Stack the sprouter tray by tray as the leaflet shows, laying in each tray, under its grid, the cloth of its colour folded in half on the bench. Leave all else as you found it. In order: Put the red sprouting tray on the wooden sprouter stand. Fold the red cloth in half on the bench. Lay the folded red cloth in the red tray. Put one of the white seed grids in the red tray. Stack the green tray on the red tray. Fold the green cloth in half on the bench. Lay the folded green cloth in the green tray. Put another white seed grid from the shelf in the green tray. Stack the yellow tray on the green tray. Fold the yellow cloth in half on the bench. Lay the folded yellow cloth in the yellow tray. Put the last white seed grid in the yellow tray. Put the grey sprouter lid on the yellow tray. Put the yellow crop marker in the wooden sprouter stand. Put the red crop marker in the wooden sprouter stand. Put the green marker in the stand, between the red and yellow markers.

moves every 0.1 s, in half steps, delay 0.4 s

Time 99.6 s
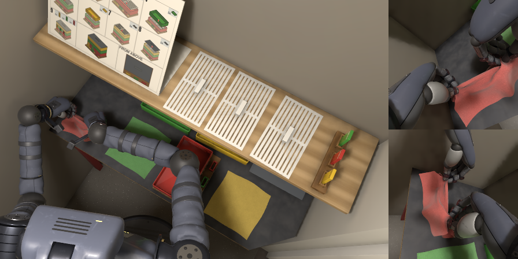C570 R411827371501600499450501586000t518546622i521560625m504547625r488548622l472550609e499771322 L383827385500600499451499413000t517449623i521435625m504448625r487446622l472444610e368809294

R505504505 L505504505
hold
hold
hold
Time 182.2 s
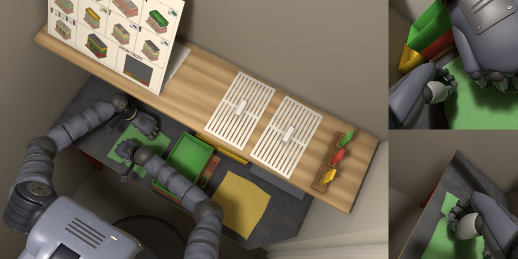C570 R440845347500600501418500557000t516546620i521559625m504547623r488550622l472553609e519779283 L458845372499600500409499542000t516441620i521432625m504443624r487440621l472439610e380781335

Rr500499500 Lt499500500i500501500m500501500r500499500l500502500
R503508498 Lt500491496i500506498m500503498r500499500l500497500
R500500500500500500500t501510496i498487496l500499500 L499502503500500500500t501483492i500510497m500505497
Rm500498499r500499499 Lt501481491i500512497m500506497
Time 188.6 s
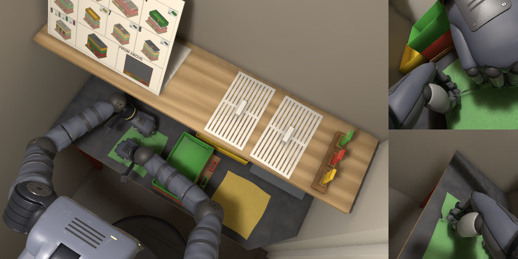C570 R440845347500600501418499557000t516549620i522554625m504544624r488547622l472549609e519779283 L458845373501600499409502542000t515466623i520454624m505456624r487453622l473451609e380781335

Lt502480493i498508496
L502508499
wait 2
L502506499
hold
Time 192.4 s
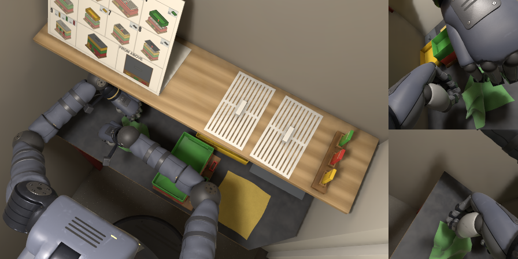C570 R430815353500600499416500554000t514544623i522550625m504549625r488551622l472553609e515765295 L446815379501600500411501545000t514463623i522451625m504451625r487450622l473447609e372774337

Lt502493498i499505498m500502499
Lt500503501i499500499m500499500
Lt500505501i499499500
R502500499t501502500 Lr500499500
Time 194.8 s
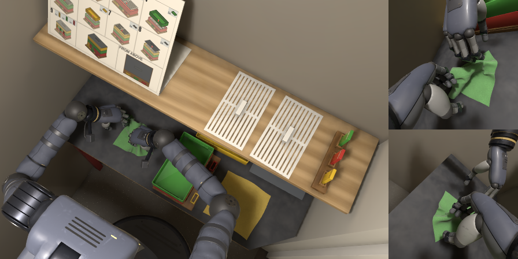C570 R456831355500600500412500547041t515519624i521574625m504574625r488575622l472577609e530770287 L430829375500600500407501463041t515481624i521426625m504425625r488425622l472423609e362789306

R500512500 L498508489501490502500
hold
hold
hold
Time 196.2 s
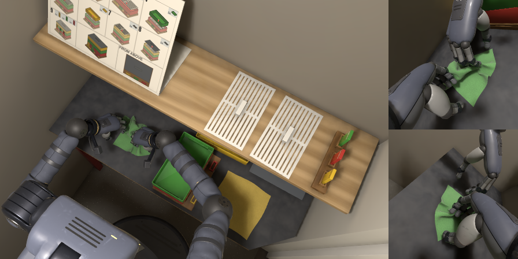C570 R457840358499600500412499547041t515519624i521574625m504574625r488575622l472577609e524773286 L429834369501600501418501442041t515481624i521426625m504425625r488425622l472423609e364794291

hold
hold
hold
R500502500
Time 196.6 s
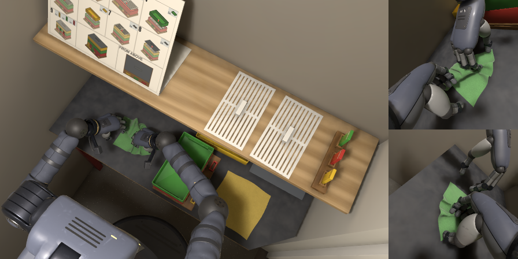C570 R457844358499600500412499547041t515519624i521574625m504574625r488575622l472577609e522775286 L429834369501600501418501442041t515481624i521426625m504425625r488425622l472423609e364794291

R500506500
R499508498
R500508500
R500510500t500501500
hold
Rm500501501 L499500503
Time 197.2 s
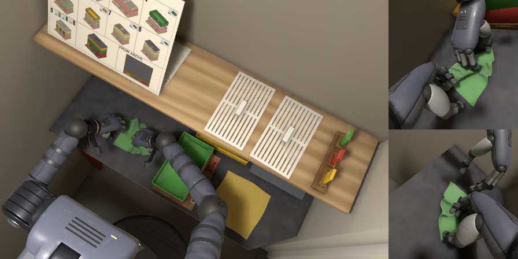C570 R457845358499600500412499547041t515518624i521574625m504574625r488575622l472577609e522775286 L429834369501600501418501442041t515481624i521426625m504425625r488425622l472423609e364794291

Rt500502500m500502501
Ri499502501
Rt500503500
hold
R502510499t500506500i500495500m500495500r500495500l500494500
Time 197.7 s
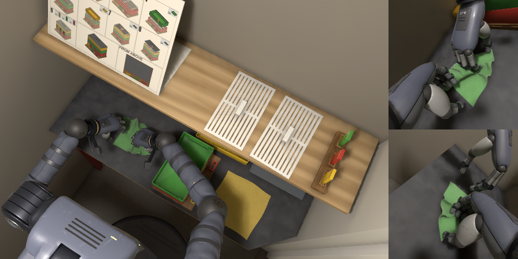C570 R457845358499600500412499547041t515518624i521574625m504573625r488575622l472577609e521775286 L429834369501600501418501442041t515481624i521426625m504425625r488425622l472423609e364794291

Ri500494500
Ri500493500m500495500r500495500l500494500
R502508499t500502500i500492500m500495500r500495500l500495500
Ri500497499m500495500r500495500l500495500
Rm500495500r500495500l500495500
R505510497m500495500r500495500l500495500
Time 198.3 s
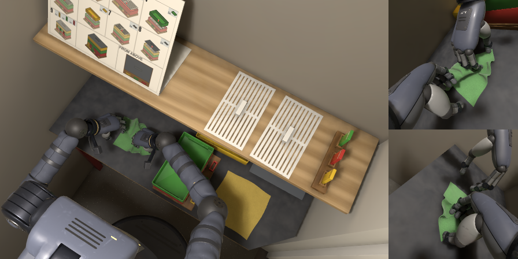C570 R456845358499600500412499547039t515517625i521572626m504570625r488571622l472572609e521775286 L429834369501600501418501442041t515481624i521426625m504425625r488425622l472423609e364794291

Rm500495500r500495500l500495500
Rm500495500r500495500l500496500
Rm500495500r500495500l500496500
Rm500495500r500495500l500496500
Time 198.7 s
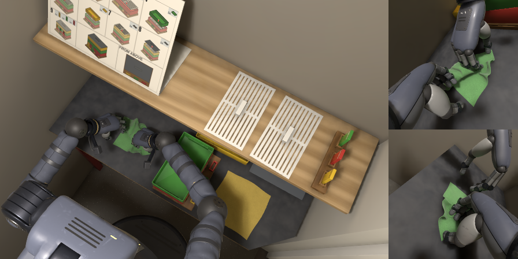C570 R456845358499600500412499547033t514519625i521570625m504564625r488565622l472566609e521775286 L429834369501600501418501442041t515481624i521426625m504425625r488425622l472423609e364794291

Rm500494500r500495500l500496500
R503510498m500494500r500495500l500496500
Rm500494500r500495500l501496500
Rm500496499r500495500l501496500
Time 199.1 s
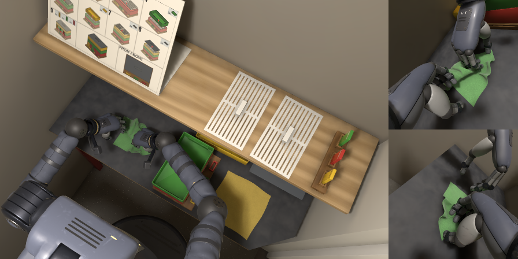C570 R456845358499600500412499547029t514520625i521570625m504558626r488559622l472561609e521775286 L429834369501600501418501442041t515481624i521426625m504425625r488425622l472423609e364794291

R506510499500500500500t501513498i500496499r500502500l500501500
Rt502522495i500492498m501495497r500503500
Rt502528493i500489498m501494497
Ri500491498m501495497l500500501
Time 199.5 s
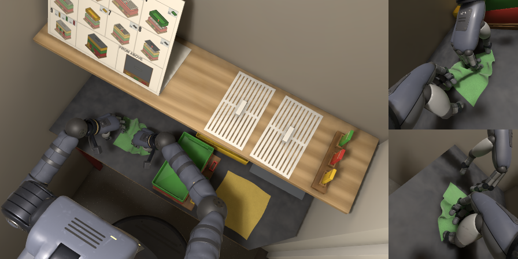C570 R456845358499600501412499547028t514519625i521569625m504554626r488553622l472556609e521775286 L429834369501600501418501442041t515481624i521426625m504425625r488425622l472423609e364794291

Rt501515496i500493499m500496499r500498500l500498500
R502508496i500494499m500494499r500497500l500496500
Rt500507498r500497500
R505510497t500508497i500494498m500493498r500496500l501497500
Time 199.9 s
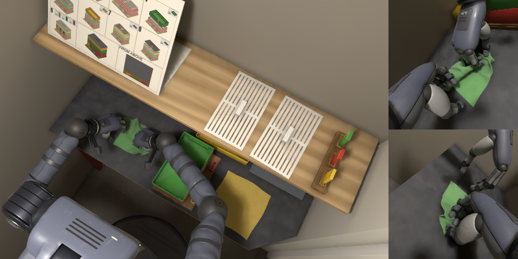C570 R457845358499600501412499547002t516538621i521562624m504549624r488555622l472557609e521775286 L429834369501600501418501442041t515481624i521426625m504425625r488425622l472423609e364794291

Rt500509497i500494498r500496500l501497500
R505512497499500498500
Rt500510497i499493499l500497500
Rr500499500
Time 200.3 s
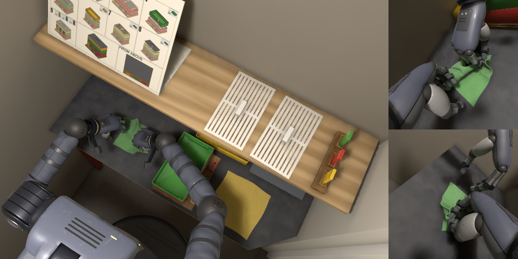C570 R456845358499600501412498547000t517543620i521558624m504548625r488552622l472554609e521775286 L429834369501600501418501442041t515481624i521426625m504425625r488425622l472423609e364794291

Rt500510496i499493498r500499500
Rt500512496i500492498r500498500l500499500
Ri500492497
hold
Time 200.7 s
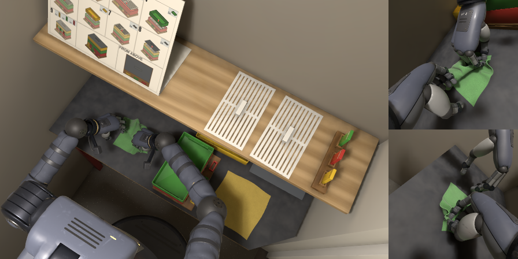C570 R456845358499600501411498546000t517543621i521557624m503546624r488549622l472551609e521775286 L429834369501600501418501442041t515481624i521426625m504425625r488425622l472423609e364794291

R508512498t500512495i499491497
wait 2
L502506496500498500500
L502512492500496500500
L503522489499494498500
L503528489499492498500
L505532493500490500500
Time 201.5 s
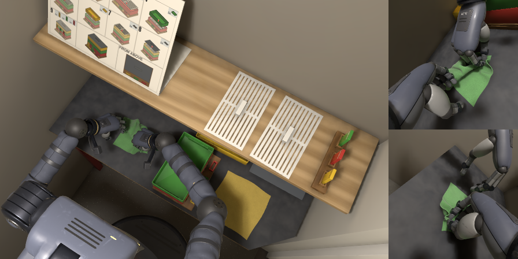C570 R456845358498600501411498546000t517543622i521557625m503546625r488547622l472549609e521775286 L429834369501600501418501442041t515481624i521426625m504425625r488425622l472423609e364794291

L506532499500492500500
L513526506500496500500
L517520513500498500500
L518512515500498500500
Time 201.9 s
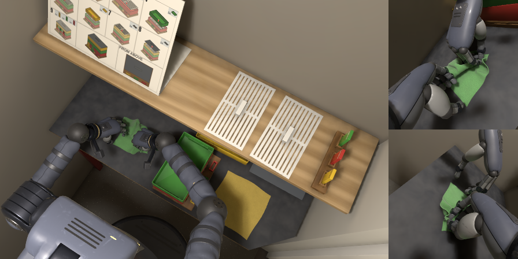C570 R456845358498600501411498546000t517543622i521557625m503546625r488547622l472549609e521775286 L429839367502600501421502438041t515481624i521426625m504425625r488425622l472423609e366795288

L513506511
L507500508
hold
hold
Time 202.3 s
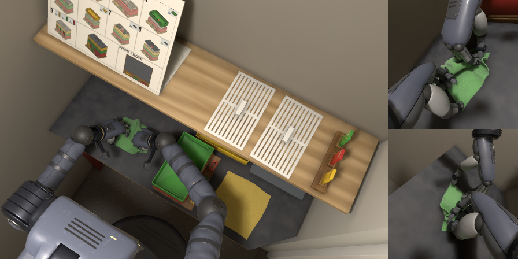C570 R456845358498600501411498546000t517543622i521557625m503546625r488547622l472549609e521775286 L432844368502600501424502436041t515481624i521426625m504425625r488425622l472423609e369797287

hold
L500502500
L500506500
L501508502
L503508501
L501508502
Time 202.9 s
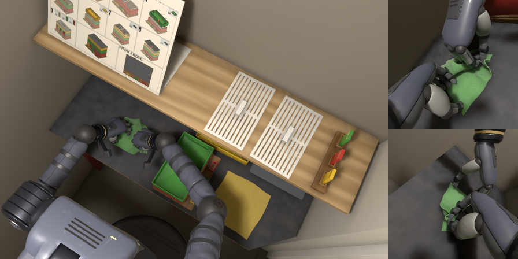C570 R456845358498600501411498546000t517543622i521557625m503546625r488547622l472549609e521775286 L433844369502600501424502435041t515481624i521426625m504425625r488425622l472423609e371798288

L500510500
L500508500t500498501
Lt500497500i500502500r500506500l500506500
Lt501493500i500504500m500502500
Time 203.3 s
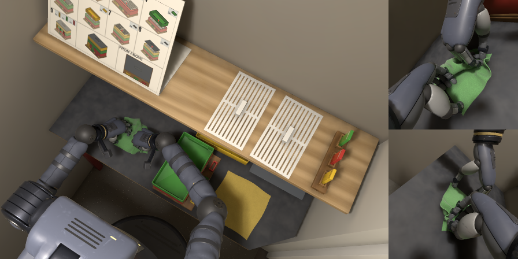C570 R456845358498600501411498546000t517543622i521557625m503546625r488547622l472549609e521775286 L433845369502600501424502435042t515482624i521426625m504425625r488425622l472423609e371798288

Lt501491499i500505500
Lt501493499i500503499r500503500l500502500
Li500501500m500501500l500502500
Lt500496500m500501500r500502500l500502500
Lt501491499i500502500m500502500
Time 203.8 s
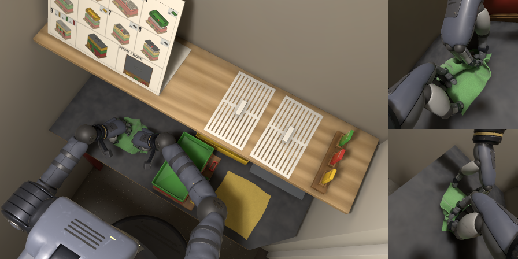C570 R456845358498600501411498546000t517543622i520557625m503546625r488547622l472549609e521775286 L433845369501600501424501435040t515482624i521427625m504426625r488429622l472427609e371798288

L501506502t501484497i499506498m500504499
Lt502477495i499510498m500506499r500501500l500501500
Lt502478495r500502500l500502500
Lt501487496i500506499m500505499r500503500l500503500
L500504500t500493498i500505499m500506499r500504500l500504500
Lt500496499i500505499m500506499r500504500l500505500
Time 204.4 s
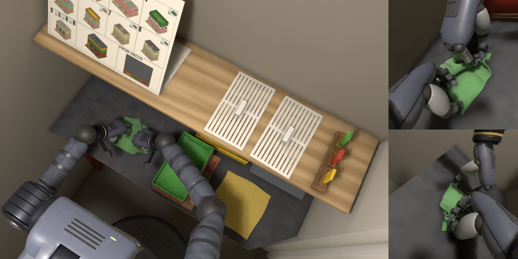C570 R456845358498600501411498546000t517543622i520557625m503546625r488547622l472549609e521775286 L433845369501600500424501435033t515479624i521432625m504429625r488433622l472431609e371798288

R501500502500500500500 L501500502t498511506i501497503m500502502r500505500l500505500
Lt498511506i501497503m500501502r500505500l500505500
Rt500512495 Lt499508504i501498502m500502501r500505500l500506500
Lt500500501i500502501m500503501r500505500l500506500
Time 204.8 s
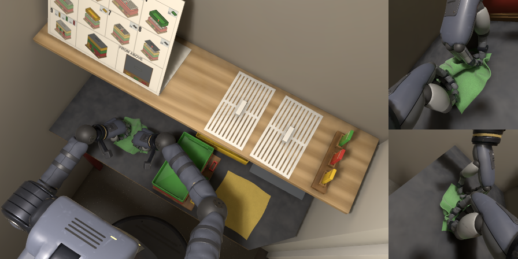C570 R456845358498600501411498546000t517543622i521557625m503546625r488547622l472549609e521775286 L433845369502600501424502435004t517456619i520441623m504434624r488436622l472433609e371798288

R500502500 Lt500498501i500503501m500504501r500505500l500506500
Lt500510501i500491500m500496500r500491500l500493500
L500498500t500521500i500479499m500485499r500485500l501485500
L501494502t500533498i499472498m500474498r500479500l500475500
